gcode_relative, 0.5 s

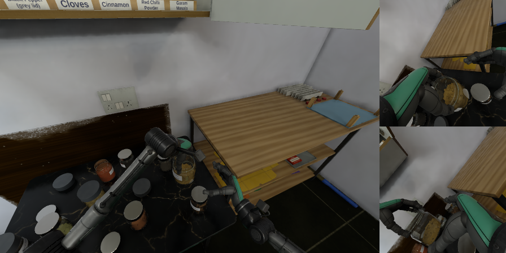R 432 -81 903, 40 92 0, 92 -40 1, 96, tips 15 -20 119, 21 110 122, 4 114 121, -13 115 117, -29 112 97. L 464 22 950, 0 1 -100, -92 39 0, 74, tips 15 -3 125, 21 -93 126, 4 -93 125, -12 -88 121, -28 -90 109. Base. Head 0 36. Camera 108 0 1404, 79 0 -62, 0 -100 0

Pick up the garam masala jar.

T1 G91 G1 X-2.0 Y18.5 Z-2.0 A0.0 B0.5 C-0.9 S96.0
T2 G91 G1 X0.0 Y0.0 Z0.0 A0.0 B0.0 C0.0 S59.8
T2 M100 (thumb) -2.0 0.6 0.1
